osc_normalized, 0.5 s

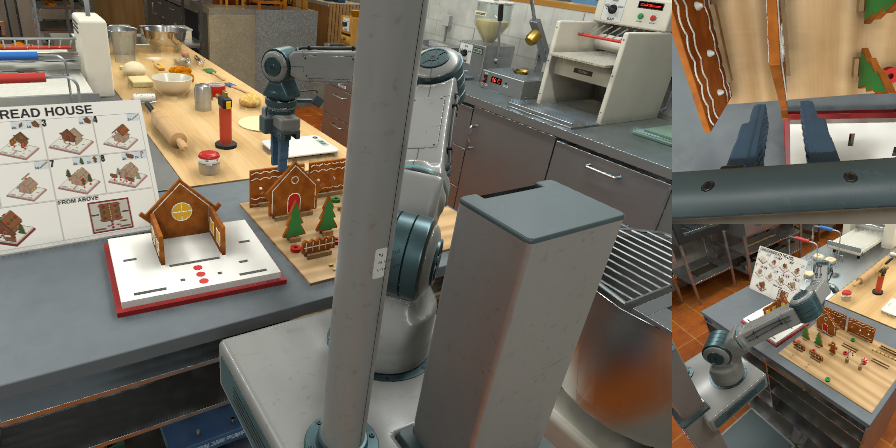R 617 -80 158, 0 0 -100, -100 0 0, 26. Base. Camera -429 406 603, 75 -47 -46, -50 -86 8

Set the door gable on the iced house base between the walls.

[0.014, -0.060, -0.304, 0.000, 0.000, 0.000, 0.52, 0.000, 0.000, 0.000]
